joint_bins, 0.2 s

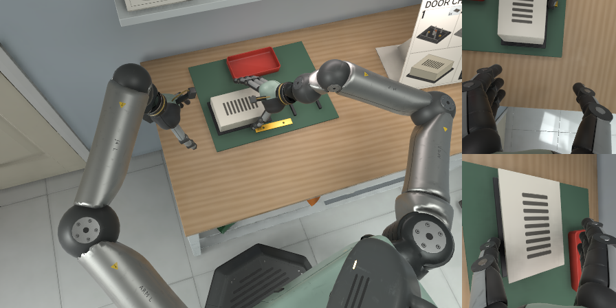R joints 84 55 -72 112 -69 -12 148, 616 -184 59, 50 33 -80, 87 -18 46, 126, tips 0 -75 145, 23 74 147, 0 74 147, -23 74 147. L joints 106 18 -95 65 -80 34 131, 619 30 110, -9 -42 -90, -98 21 1, 114, tips 0 66 145, 23 -65 146, 0 -65 146, -23 -65 146. Torso joints 528. Base. Camera 215 187 967, 29 -24 -93, -50 -86 7

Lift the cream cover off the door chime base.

127 133 129 129 129 131 125 255 128 128 128 128 128 128 128 128 128 128 128 128 128 128 128 128 128 128 128 230 128 128 128 128 128 128 128 128 128 128 128 128 128 128 128 128
